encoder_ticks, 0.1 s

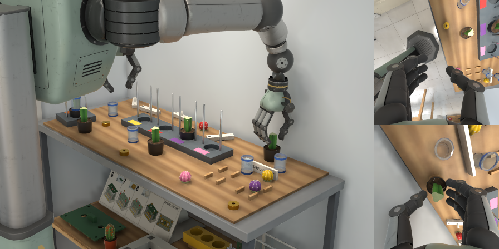R joints 90 24 -122 54 -65 19 -24, 654 -281 927, -3 1 -100, -85 53 4, 39, tips 0 -29 145, 23 27 146, 0 28 147, -23 27 146. L joints 125 16 -112 133 -59 18 -8, 338 48 1109, -3 2 -100, 83 -56 -3, 38, tips 0 29 145, 23 -27 146, 0 -27 146, -23 -27 146. Torso joints 849. Base. Camera -799 -980 1578, 76 53 -36, 57 -82 1
3071,2316,665,2661,1314,2270,1776,39,0,-29,145,23,27,146,0,28,147,-23,27,146,3466,2225,774,3565,1376,2254,1953,38,0,29,145,23,-27,146,0,-27,146,-23,-27,146,849,0,0,2048

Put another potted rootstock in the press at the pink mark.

3071,2315,666,2662,1313,2269,1778,36,0,-26,145,23,27,147,0,26,147,-23,27,147,3466,2225,774,3565,1376,2254,1952,38,0,29,145,23,-27,146,0,-27,146,-23,-27,146,849,0,0,2048
